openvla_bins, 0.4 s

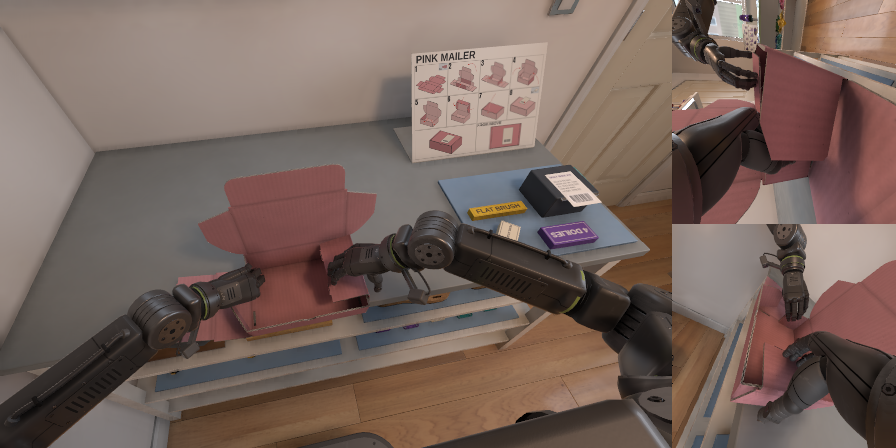R 39 118 608, -7 59 81, -98 -19 6, 75, tips 12 -4 104, 17 82 105, 4 85 105, -11 82 102, -23 83 88. L -179 124 650, -4 -8 100, -98 19 -3, 0, tips 13 -34 104, 17 -43 106, 4 -44 105, -10 -44 102, -23 -39 91. Base. Head -11 50. Camera 622, 0 -64 -77

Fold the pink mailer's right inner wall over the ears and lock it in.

125 136 121 130 167 171 255 128 125 127 128 133 128 128 129 128 128 131 128 127 131 126 128 128 128 128 128 128 0 128 128 128 128 128 128 128 128 128 128 128 128 128 128 128 128 128 128 128 128
